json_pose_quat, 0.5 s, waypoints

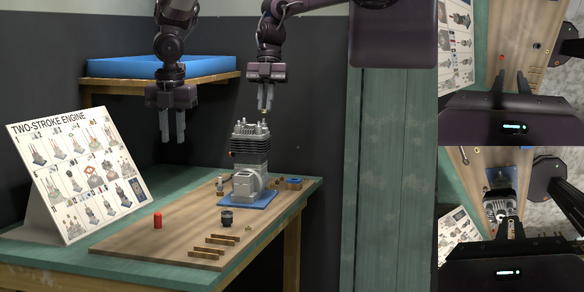R 416 -263 267, -2 34 -94, -100 -5 0, 12. L 521 118 233, 1 -11 -99, -100 -5 0, 26. Base. Camera -92 1473 475, 34 -92 -17, -94 -35 0
{"right": {"position": [0.416, -0.263, 0.267], "rotation": [0.118, -0.714, 0.678, 0.126], "gripper": 0.012}, "left": {"position": [0.521, 0.118, 0.233], "rotation": [0.037, 0.725, -0.687, 0.039], "gripper": 0.026}, "base": [0.000, 0.000, 0.000]}

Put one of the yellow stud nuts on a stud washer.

{"right": {"position": [0.416, -0.264, 0.257], "rotation": [0.118, -0.715, 0.677, 0.127], "gripper": 0.000}, "left": {"position": [0.521, 0.117, 0.233]}, "base": [0.000, 0.000, 0.001]}
